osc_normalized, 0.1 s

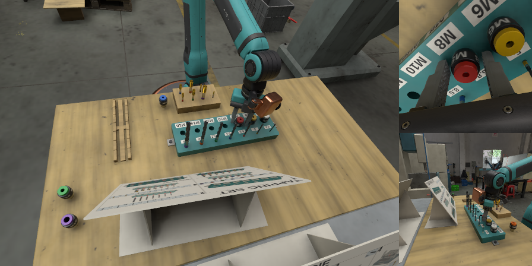R 442 -41 48, 12 -10 -99, 64 77 0, 40. Camera 751 -438 627, -46 33 -83, 45 89 11

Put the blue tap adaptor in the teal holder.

[0.000, 0.000, 0.043, 0.000, 0.000, 0.000, 0.15]
